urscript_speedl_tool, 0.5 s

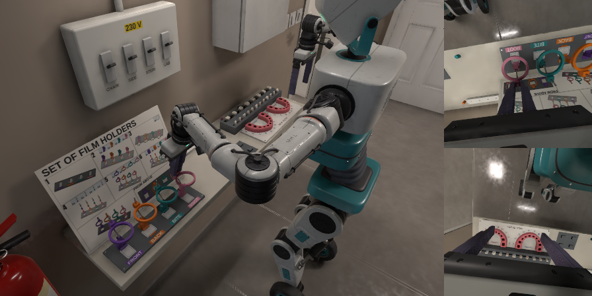R 347 573 1148, 0 100 0, -59 0 -81, 128. L -147 672 709, -22 96 17, -61 0 -79, 15. Base. Camera 795, 1 63 78, 100 -2 0

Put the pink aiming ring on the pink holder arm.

speedl(in_tool([0.000, 0.000, 0.000, 0.00, 0.00, 0.00]), a=5) # right
rq_move(0) # right
speedl(in_tool([0.000, 0.000, 0.000, 0.00, 0.00, 0.00]), a=5) # left
rq_move(195) # left
set_base([0.000, 0.000, 0.000])
